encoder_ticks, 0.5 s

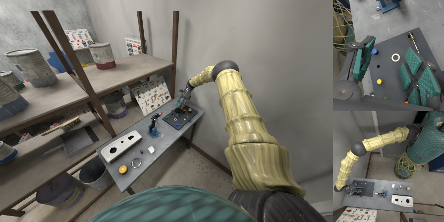R joints 105 28 11 54 12 -84 78, 844 -400 148, -32 62 -71, 90 -4 -44, 55. Torso joints 761. Base. Head -19 42. Camera 130 -29 800, 70 -24 -67, -32 -95 0
3248,2364,2169,2665,2179,1090,2933,55,761,0,0,2048,1833,2524

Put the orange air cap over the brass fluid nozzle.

3297,2388,2168,2725,1984,1288,2504,55,761,0,0,2048,1833,2524
